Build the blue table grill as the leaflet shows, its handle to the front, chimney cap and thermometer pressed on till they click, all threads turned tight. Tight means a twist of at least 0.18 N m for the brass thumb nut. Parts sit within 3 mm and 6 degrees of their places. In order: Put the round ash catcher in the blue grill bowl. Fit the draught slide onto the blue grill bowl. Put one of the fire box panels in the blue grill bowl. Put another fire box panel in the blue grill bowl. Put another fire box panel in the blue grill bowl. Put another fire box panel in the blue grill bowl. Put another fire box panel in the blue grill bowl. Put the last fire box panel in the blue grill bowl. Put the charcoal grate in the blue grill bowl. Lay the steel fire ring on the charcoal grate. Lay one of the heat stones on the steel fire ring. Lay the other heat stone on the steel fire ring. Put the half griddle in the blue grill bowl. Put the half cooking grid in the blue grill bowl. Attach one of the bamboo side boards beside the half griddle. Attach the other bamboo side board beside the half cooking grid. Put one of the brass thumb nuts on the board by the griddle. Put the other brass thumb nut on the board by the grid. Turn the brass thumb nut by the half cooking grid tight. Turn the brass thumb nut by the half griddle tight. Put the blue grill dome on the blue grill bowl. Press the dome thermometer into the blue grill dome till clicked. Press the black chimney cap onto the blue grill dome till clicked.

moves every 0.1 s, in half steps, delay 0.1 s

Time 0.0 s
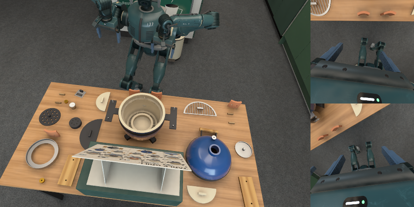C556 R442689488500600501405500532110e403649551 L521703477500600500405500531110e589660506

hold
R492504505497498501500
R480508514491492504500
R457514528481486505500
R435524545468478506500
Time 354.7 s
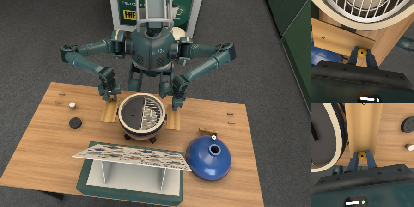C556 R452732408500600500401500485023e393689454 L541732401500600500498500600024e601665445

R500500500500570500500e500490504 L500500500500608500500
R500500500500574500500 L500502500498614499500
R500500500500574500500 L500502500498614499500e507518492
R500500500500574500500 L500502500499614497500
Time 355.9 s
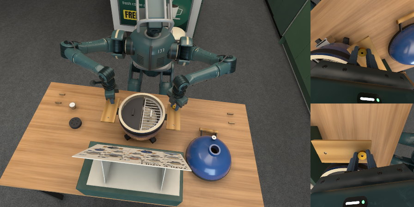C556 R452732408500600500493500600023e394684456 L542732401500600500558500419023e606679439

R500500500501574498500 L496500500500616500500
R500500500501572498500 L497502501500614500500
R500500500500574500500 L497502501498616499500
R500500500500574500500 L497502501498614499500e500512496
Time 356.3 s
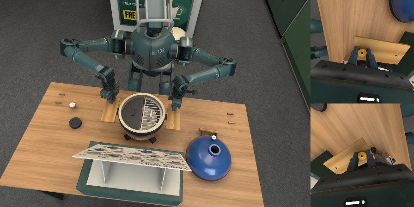C556 R452732408500600500548500588023e394681457 L542732400500600500475500403023e606683437

R500500500500574500500 L497502501500616500500
R500500500501574498500e504484505 L497502501500616500500
R500500500499576497500 L497502501498616499500
R500500500500576500500 L497502501498616499500
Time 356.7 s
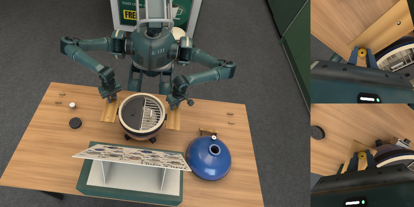C556 R452732408500600500591500542023e395678458 L541732400500600500405500468023e607687436

R500500500500574500500 L499502502500614500500e499508497
R500500500500574500500 L499502502499616497500
R500500500501574498500 L499502502499616497500
R500500500501574498500e506484506 L499502502500616500500
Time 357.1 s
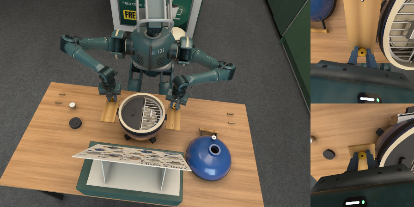C556 R452732408500600500600500494023e396676459 L541732400500600500409500542023e607689435

R500500500500554500500 L499502502500586500500
R500500500500524500500 L499502502500538500500
hold
hold
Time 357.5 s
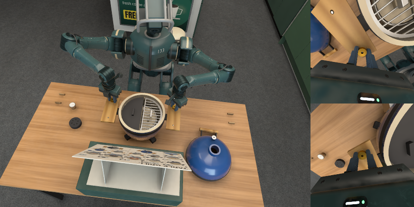C556 R452732408500600500593500463024e397674460 L541732400500600500441500581023e607691434

R500500500500500500511 L499502502500500500512
hold
hold
hold
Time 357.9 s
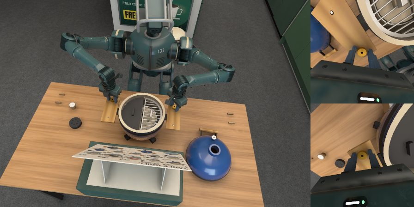C556 R452732408500600500593500463035e397674460 L541732401500600500441500581035e607691434

L500502500500488500500
L500502500500446500500
L500502500502404501500e500486504
R500500500500498500500 L498502499502386501500
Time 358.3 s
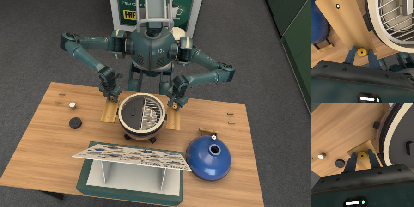C556 R452732409500600500593500463035e397674460 L541732401500600500421500562035e607691434

L500502500502384501500
R500500500500498500500 L500502500502384501500e501486505
R500500500500498500500 L500502500501382503500
R500500500500498500500 L499502502501384503500
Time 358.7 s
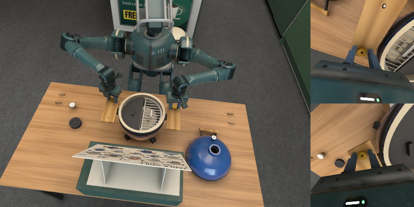C556 R452732408500600500593500464035e397674460 L541732400500600500402500479035e606688435

R500500500500498500500 L499502502501384503500e500484507
R500500500500498500500 L499502502502384501500
R500500500500498500500 L499502502502384501500
R500500500500498500500 L497502501501384503500e500484507
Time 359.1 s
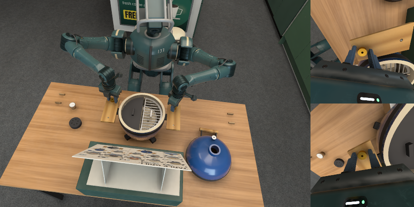C556 R452732409500600500594500466035e397674460 L541732401501600500454501411035e606684436

R500500500500498500500 L498502499501384503500
R500500500500498500500 L498502499501384503500
R500502500500498500500 L498502499500384500500e498482508
R500500500500498500500 L500502500500384500500
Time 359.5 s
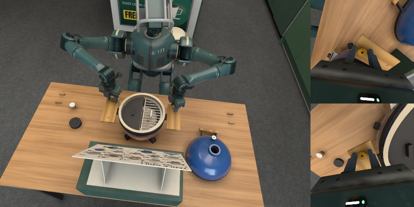C556 R452732408500600500595500467035e396674460 L541732401500600501539501408035e606681438

R500500500500498500500 L498502499499382502500
R499500497500498500500 L498502499501384503500e495478509
R499502497500498500500 L498502499502384501500
R500500500500498500500 L501502503502384501500
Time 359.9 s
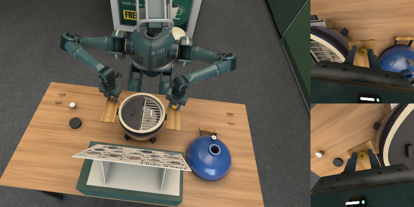C556 R452732408500600500595500469035e396674460 L541732400500600500596500472035e605677440

R502500501500498500500 L502502501502384501500
R500500500500498500500 L502502501502386501500e492478509
R500500500500498500500 L499502502500384500500
R499500502500498500500 L499502502500384500500
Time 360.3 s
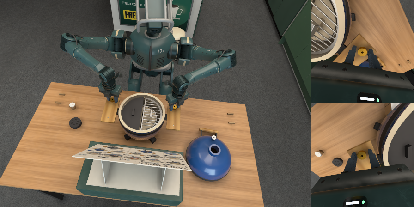C556 R452732408500600500596500470035e396674459 L541732400500600500583500556035e604672441

R500500500500498500487 L499502502501396503487
L498502499501440503500
L498502499499480502500
hold
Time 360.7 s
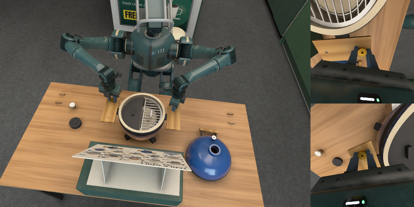C556 R452732408500600500596500471023e396674459 L541732401500600500536500593025e602669443

L500502500500500500496
hold
L500502500500512500500
L500502500500554500500e504508498
L498502499500596500500
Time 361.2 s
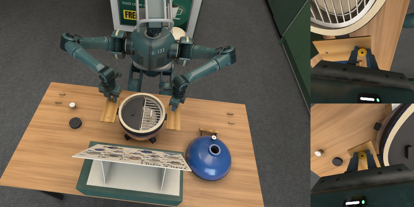C556 R452732408500600500596500471023e396674459 L541732401500600500543500590025e603669443

L498502499498616499500
L500502500498618499500
L500502500498618499500e508520491
L498502499500618500500
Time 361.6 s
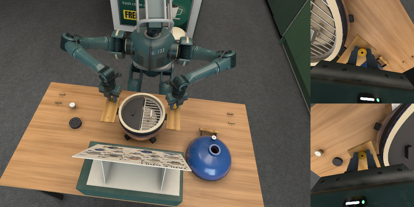C556 R452732408500600500596500471023e396674459 L541732401500600500596500528025e604673441

L498502499500618500500
L498502499498620499500e504518493
L498502499498618499500
L497502501498618499500
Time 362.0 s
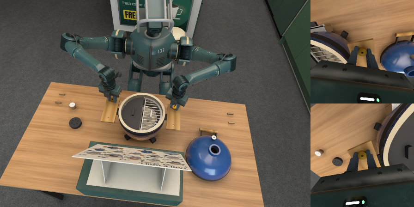C556 R452732408500600500596500471023e396674459 L541732401500600500582500443025e605677439

L497502501498620499500
L497504501498620499500e503514495
L499504502498618499500
L500504500498618499500
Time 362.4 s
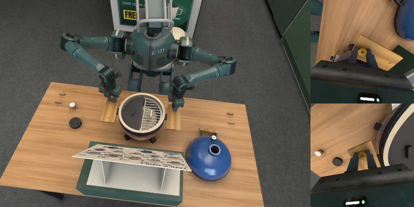C556 R452732408500600500596500471023e396674459 L541732401500600500508500400025e606681438

L500504500498618499500
L500504500498608499500e501516494
L501504498498566499505
hold
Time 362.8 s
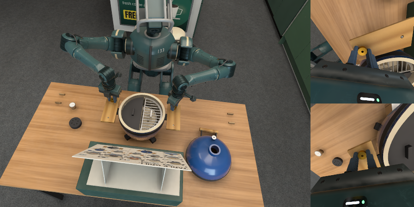C556 R452732408500600500596500471023e397674459 L541732401500600500433500426025e606685436

L502504497500506500500
hold
hold
hold
R500500500500500500490 L502504497500502500490
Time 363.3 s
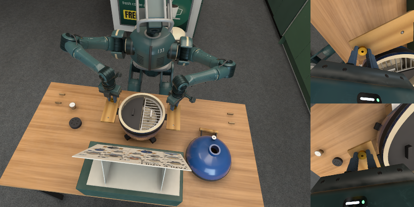C556 R452732408500600500596500471023e396674459 L541732401500600501432500427025e606685436

R500500500500500500490
R500500500500500500490
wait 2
R500500500501508498500 L502504497498510499500
R500500500501516498500 L502504497498518499500
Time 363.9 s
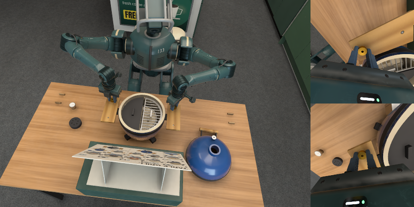C556 R452732408500600500596500471023e396674459 L541732401500600501432501427024e606685436

R500500500500520500500 L502504497500522500500
R500500500500520500500 L502504497499520502500
R500500500500516500500 L502504497497516501500
R500500500500512500500 L502504497498512499500
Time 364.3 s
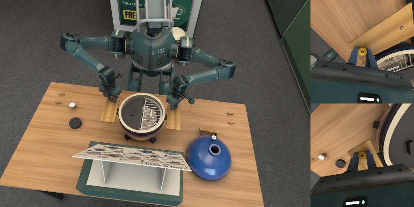C556 R452732408500600500592500460023e397674460 L541732401500600501423501436024e606686436

R500500500501510498500 L502504497500508500500
R500500500501508498500 L502504497499508502500
R500500500500508500500 L502504497497508501500
R500500500500510500500 L502504497498508499500
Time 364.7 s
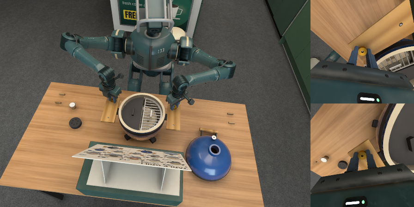C556 R452732408500600500589500454023e397674460 L541732401500600501419500442024e607686436

R500500500500510500500 L502504497500508500500
R500500500500508500500 L499504497500508500500
R500500500500508500500 L499504497498506499500
R500500500500510500500 L499504497497506501500
